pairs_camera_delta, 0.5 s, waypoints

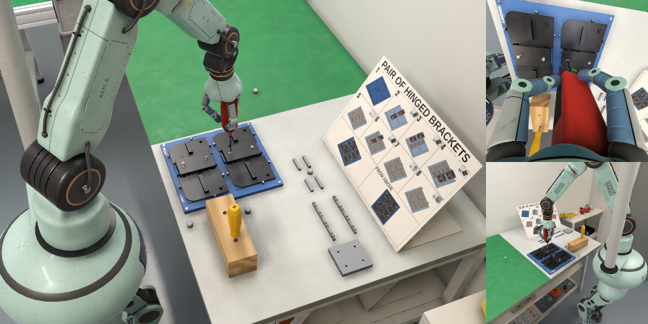R -45 -114 1404, 4 67 74, 100 2 -7, 34, tips 0 -19 144, 26 12 145, -25 10 145. Base. Camera 1927, -1 -67 -74

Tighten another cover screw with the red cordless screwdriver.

position x=+0 y=+4 z=+3 rotation rx=-0.1 ry=-0.1 rz=+0.2 grip=-14 thumb thumb_x=+1 thumb_y=+4 thumb_z=-1 index index_x=-40 index_y=-7 index_z=-22 middle middle_x=+38 middle_y=-6 middle_z=-21 | base forward=+0 left=+0 turn_left=+0.0
